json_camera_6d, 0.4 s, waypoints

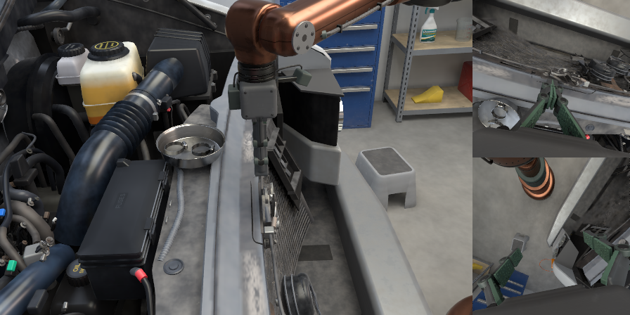R 513 -524 1058, 6 84 54, -71 41 -57, 138. L 48 17 804, 7 84 54, -1 54 -84, 0. Camera 1575, -6 -84 -53
{"right": {"position": [0.513, -0.524, 1.058], "rotation": [0.699, 0.345, -0.626, -0.712, 0.414, -0.567], "gripper": 0.138}, "left": {"position": [0.048, 0.017, 0.804], "rotation": [0.998, -0.051, -0.046, -0.011, 0.538, -0.843], "gripper": 0.000}}

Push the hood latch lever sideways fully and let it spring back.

{"right": {"position": [0.513, -0.524, 1.057], "rotation": [0.699, 0.345, -0.626, -0.713, 0.413, -0.567], "gripper": 0.138}, "left": {"position": [0.046, 0.029, 0.798], "rotation": [0.998, -0.051, -0.046, -0.011, 0.538, -0.843], "gripper": 0.000}}
